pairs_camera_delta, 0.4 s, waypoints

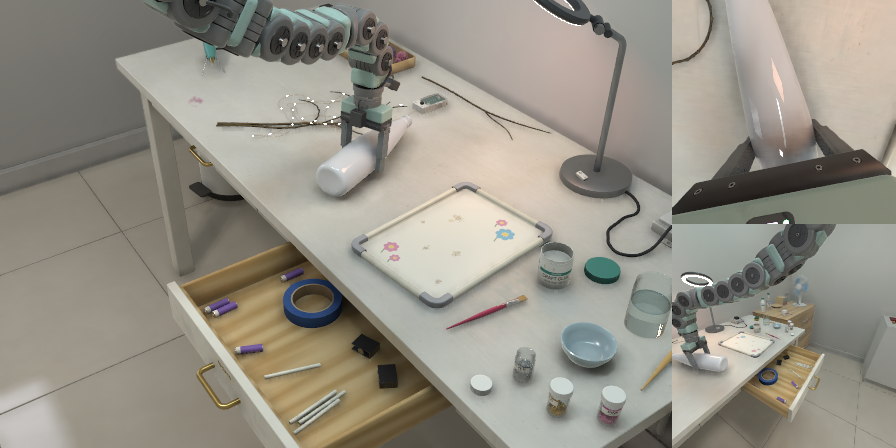R 63 -150 1858, -5 86 51, 81 33 -48, 84. Base. Camera 1137, -2 -80 -60

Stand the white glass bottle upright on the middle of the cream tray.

position x=+3 y=-15 z=-11 grip=-10 | base forward=+0 left=+0 turn_left=+0.0
